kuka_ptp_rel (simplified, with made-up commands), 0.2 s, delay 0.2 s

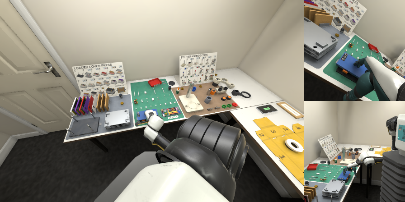R joints -23 11 117 -18 -58 48, 338 -325 828, 15 0 -99, 81 -57 13, 94, tips 15 -7 124, 24 101 126, 6 102 125, -10 40 66, -21 39 60. Torso joints 405. Base. Head -47 49. Camera 44 -58 1505, 45 -48 -75, -73 -69 0

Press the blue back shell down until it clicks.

PTP_REL {A1 0.19, A2 0.40, A3 1.73, A4 0.52, A5 -1.87, A6 -0.35}
GRIP(91.0)
SET_middle({middle_x -0.1, middle_y -0.9, middle_z -0.2})
